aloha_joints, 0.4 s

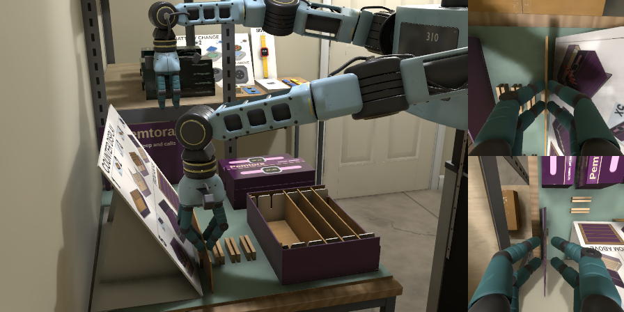R joints 105 28 -117 37 -67 89 96, 628 -344 242, 0 0 -100, 2 100 0, 15, tips 19 -16 131, 19 15 130, -19 15 131, -19 -15 131. L joints 84 -1 -110 25 -75 76 25, 623 100 76, 0 0 -100, 100 -1 0, 0, tips 19 8 132, 19 -8 132, -19 -8 132, -19 8 131. Torso joints 737. Base. Camera 750 890 525, -22 -92 -34, -97 24 -2
[1.459, -0.021, -1.921, 0.437, -1.301, 1.320, 0.431, 0.00, 0.019, 0.008, 0.132, 0.019, -0.008, 0.132, -0.019, -0.008, 0.132, -0.019, 0.008, 0.131, 1.832, 0.495, -2.044, 0.641, -1.161, 1.549, 1.676, 0.13, 0.019, -0.016, 0.131, 0.019, 0.015, 0.130, -0.019, 0.015, 0.131, -0.019, -0.015, 0.131, 0.737, 0.000, 0.000, 0.000]

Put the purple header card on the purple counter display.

[1.552, 0.080, -1.916, 0.650, -1.303, 1.346, 0.520, 0.00, 0.019, -0.005, 0.125, 0.019, 0.010, 0.122, -0.019, 0.011, 0.122, -0.019, -0.007, 0.123, 1.833, 0.497, -2.044, 0.646, -1.162, 1.548, 1.678, 0.13, 0.019, -0.016, 0.131, 0.019, 0.015, 0.131, -0.019, 0.016, 0.131, -0.019, -0.015, 0.131, 0.737, 0.000, 0.000, 0.000]
